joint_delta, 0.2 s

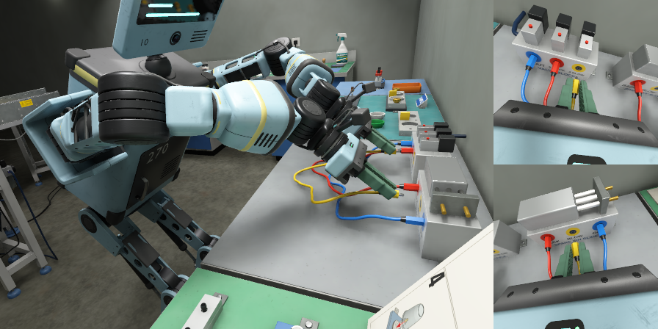R joints 142 24 -117 87 -125 55 84, 731 -139 74, 78 -3 -62, -3 -100 1, 13. L joints 141 15 -117 82 -125 55 87, 734 75 75, 79 1 -61, 1 -100 1, 13. Torso joints 321. Base. Camera 708 -688 374, -40 82 -41, 91 39 -11

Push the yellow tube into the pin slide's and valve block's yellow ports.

R477492501466494472485487 L478490500465494474484487 B500500500
